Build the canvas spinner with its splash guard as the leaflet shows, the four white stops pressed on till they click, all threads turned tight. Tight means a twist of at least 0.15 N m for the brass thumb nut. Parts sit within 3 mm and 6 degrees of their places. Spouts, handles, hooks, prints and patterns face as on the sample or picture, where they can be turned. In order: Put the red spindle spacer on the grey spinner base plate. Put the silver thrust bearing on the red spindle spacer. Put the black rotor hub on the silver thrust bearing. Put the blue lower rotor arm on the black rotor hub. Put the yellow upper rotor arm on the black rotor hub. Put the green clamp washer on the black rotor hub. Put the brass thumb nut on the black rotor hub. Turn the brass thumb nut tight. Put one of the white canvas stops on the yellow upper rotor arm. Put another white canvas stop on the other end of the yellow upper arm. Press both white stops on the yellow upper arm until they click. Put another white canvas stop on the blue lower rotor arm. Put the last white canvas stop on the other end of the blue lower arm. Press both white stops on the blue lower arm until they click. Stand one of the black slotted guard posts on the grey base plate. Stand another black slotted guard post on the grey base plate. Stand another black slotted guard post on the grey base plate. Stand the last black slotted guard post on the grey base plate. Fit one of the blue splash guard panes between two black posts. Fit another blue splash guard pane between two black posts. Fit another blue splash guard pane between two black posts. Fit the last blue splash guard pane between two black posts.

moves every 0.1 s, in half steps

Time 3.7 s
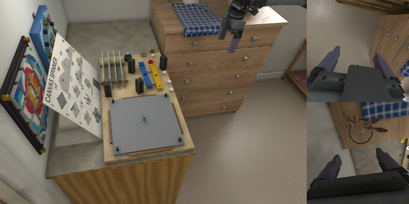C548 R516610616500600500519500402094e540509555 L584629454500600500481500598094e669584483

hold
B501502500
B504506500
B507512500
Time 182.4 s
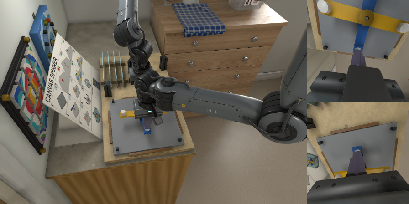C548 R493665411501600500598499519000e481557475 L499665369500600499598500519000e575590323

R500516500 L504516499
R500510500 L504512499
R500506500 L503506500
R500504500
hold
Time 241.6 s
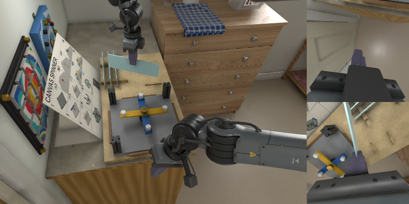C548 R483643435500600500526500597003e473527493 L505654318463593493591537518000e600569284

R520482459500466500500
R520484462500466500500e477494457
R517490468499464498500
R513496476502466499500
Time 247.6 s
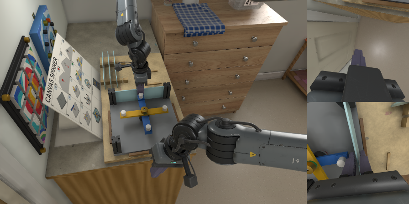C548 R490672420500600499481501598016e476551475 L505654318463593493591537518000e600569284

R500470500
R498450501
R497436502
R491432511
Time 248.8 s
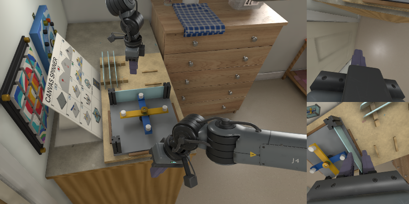C548 R483649430500600500511500599025e475536492 L505654318463593493591537518000e600569284

R477498533500536500500
R475500537500536500500
R472502540500538500505
R473502541500538500500
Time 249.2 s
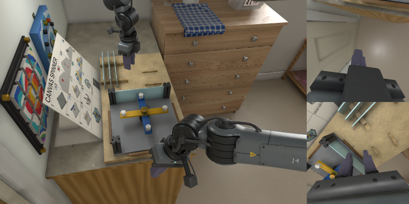C548 R477649438500600500539501592030e479534499 L505654318463593493591537518000e600569284

R473502541500536500500
R472502540500536500500
R472502540500538500505
R471502542500538500500
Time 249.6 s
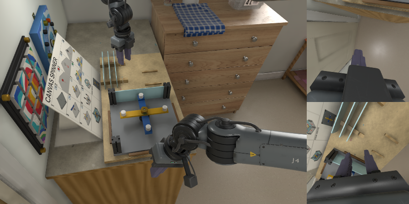C548 R471649447500600500564500577035e484533505 L505654318463593493591537518000e600569284

R471502542500536500500
R472502540500536500500e509492513
R472502540500538500505e508492511
R470500541501538502500e509492513
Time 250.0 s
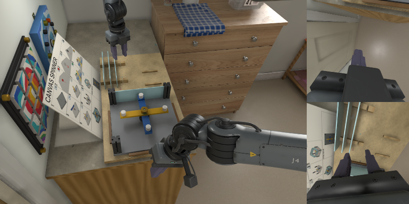C548 R466650455500600500581500559040e486531509 L505654318463593493591537518000e600569284

R473502541500536500503
R477502533500536500500
R481504525500536500500
R485508523500530500500
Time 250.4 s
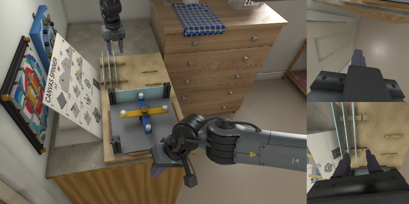C548 R459650464500600500595500530043e488530511 L505654318463593493591537518000e600569284

R485516520500524500500
R485532520500514500500
R487544516
R494542512
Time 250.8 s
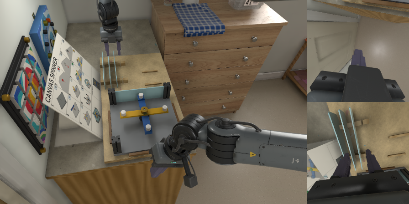C548 R456655468500600500598500519043e488533510 L505654318463593493591537518000e600569284

R498532504
R500518500
hold
hold
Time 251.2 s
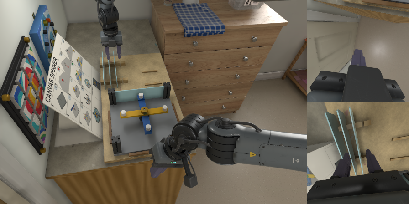C548 R456661469500600500598500519043e488536508 L505654318463593493591537518000e600569284

R502506499501500502473
R502512499
hold
hold
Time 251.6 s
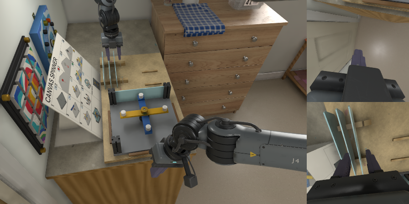C548 R456663469499600500598501519042e488537507 L505654318463593493591537518000e600569284

hold
R500502500
R500510500
R500518500
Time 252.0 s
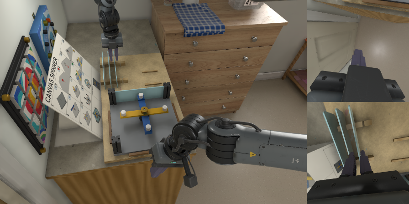C548 R456664469499600500598501519016e488537507 L505654318463593493591537518000e600569284

R501528502
R500534500
R500536500
R500536500
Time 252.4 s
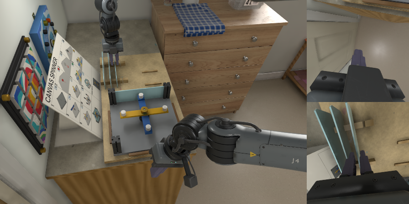C548 R456672469499600500598501519016e487542504 L505654318463593493591537518000e600569284

R500530500
R500522500e493510483
hold
R499502498
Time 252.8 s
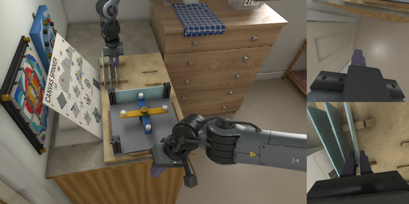C548 R456676469499600500598501519016e486544500 L505654318463593493591537518000e600569284

R500500500
R500500500500500500484
hold
hold
hold
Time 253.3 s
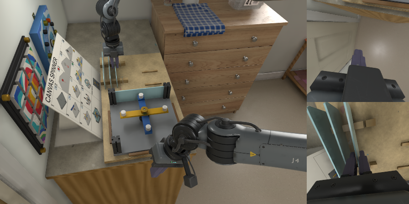C548 R456676469499600500598501519012e486545500 L505654318463593493591537518000e600569284

hold
hold
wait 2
R500486500
R500470500
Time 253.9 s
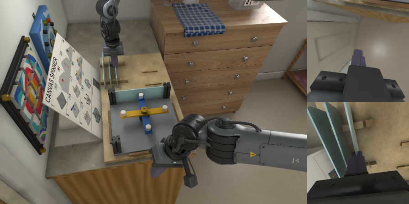C548 R456675469499600500598501519003e486544501 L505654317463593493591537518000e600569284

R500452500
R500438497
R500430490
R501432477
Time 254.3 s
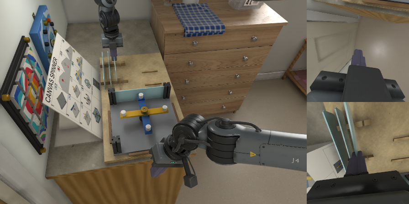C548 R456662468499600500598501519003e488536507 L505654318463593493591537518000e600569284

R504442460
R506452447
R507460427e473494475
R509468408
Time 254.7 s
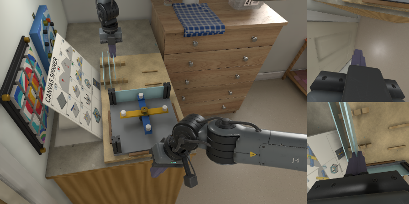C548 R457650456499600500598501519003e485533506 L505654318463593493591537518000e600569284

R511476397
R513480393
R512480391
R510480393e460514423
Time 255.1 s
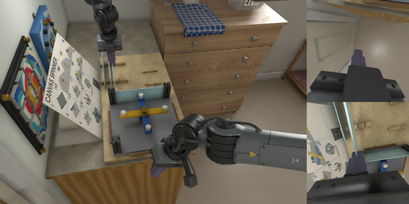C548 R460645433499600500598501519003e477537494 L505654318463593493591537518000e600569284

R510480393e461510417
R510478393
R512478391
R513480393
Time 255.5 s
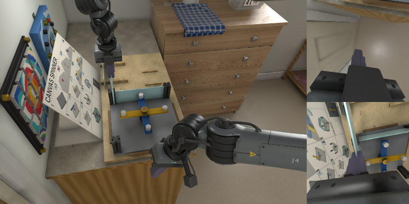C548 R463641409499600500598501519003e470539475 L505654318463593493591537518000e600569284

R511482397
R511486404
R508500421
R507518444e501510438
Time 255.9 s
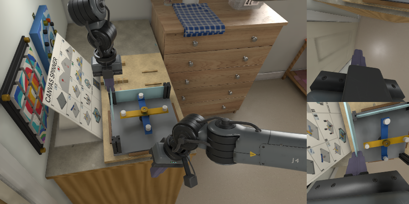C548 R465638390499600500598501519003e467542456 L505654318463593493591537518000e600569284

R504538468
R500550486
R500546497
R500532500
